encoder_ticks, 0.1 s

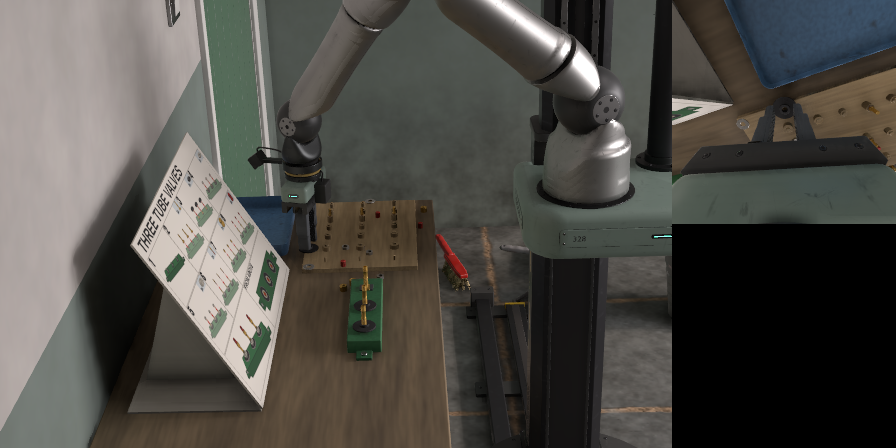R joints 68 43 -29 111 35 35 -15, 34 -485 30, 0 0 -100, -97 25 0, 25. Torso joints 521. Base. Camera 1824 -294 893, -90 -7 -42, -5 100 -6
2820,2535,1717,3305,2445,2452,1873,25,521,0,0,2048

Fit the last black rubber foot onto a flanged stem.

2825,2542,1723,3306,2451,2443,1869,25,522,0,0,2048
